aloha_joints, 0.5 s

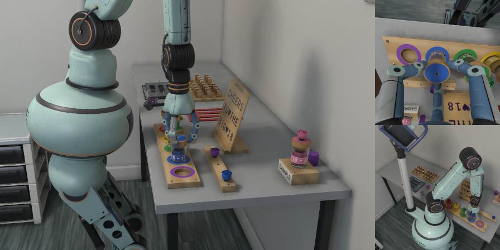R joints 41 27 142 40 7 -144, 210 -201 83, 1 0 -100, 43 90 0, 42, tips 0 -30 146, 25 14 146, -24 14 146. Torso joints 290. Base. Camera 37 -1360 594, 16 92 -37, 99 -17 1
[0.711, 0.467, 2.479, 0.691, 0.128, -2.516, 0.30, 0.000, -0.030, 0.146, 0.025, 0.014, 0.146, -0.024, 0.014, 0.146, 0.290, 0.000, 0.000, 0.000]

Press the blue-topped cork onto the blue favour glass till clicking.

[0.706, 0.526, 2.465, 0.973, 0.099, -2.795, 0.19, 0.000, -0.003, 0.133, -0.007, -0.004, 0.126, 0.008, -0.005, 0.126, 0.290, 0.000, 0.000, 0.000]
